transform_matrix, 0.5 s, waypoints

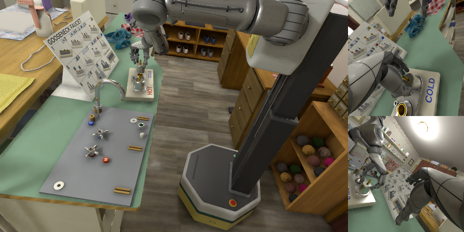R 699 -210 1031, 27 55 -79, 35 70 62, 104, tips 9 -10 133, 25 112 135, 6 113 135, -11 113 131. L 632 -33 931, 0 0 -100, -90 44 0, 46, tips 13 -19 134, 26 -82 135, 6 -82 136, -11 -43 70. Base. Camera 266 935 1479, 11 -75 -66, -96 -25 12
right matrix: -0.896 0.352 0.273 0.699 0.445 0.704 0.553 -0.210 0.003 0.616 -0.787 1.031; gripper: 0.104; thumb: 0.009 -0.010 0.133; index: 0.025 0.112 0.135; middle: 0.006 0.113 0.135; ring: -0.011 0.113 0.131
left matrix: -0.441 -0.898 -0.001 0.632 -0.898 0.441 0.000 -0.033 0.000 0.001 -1.000 0.931; gripper: 0.046; thumb: 0.013 -0.019 0.134; index: 0.026 -0.082 0.135; middle: 0.006 -0.082 0.136; ring: -0.011 -0.043 0.070
base: 0.000 0.000 0.000

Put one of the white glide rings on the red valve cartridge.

right matrix: -0.895 0.352 0.273 0.698 0.445 0.705 0.552 -0.210 0.002 0.616 -0.788 1.031; middle: 0.007 0.113 0.135
left matrix: -0.440 -0.898 -0.002 0.623 -0.898 0.440 0.001 -0.006 0.000 0.002 -1.000 0.980; thumb: 0.013 -0.020 0.134; index: 0.026 -0.081 0.135; middle: 0.007 -0.082 0.136; ring: -0.011 -0.043 0.071
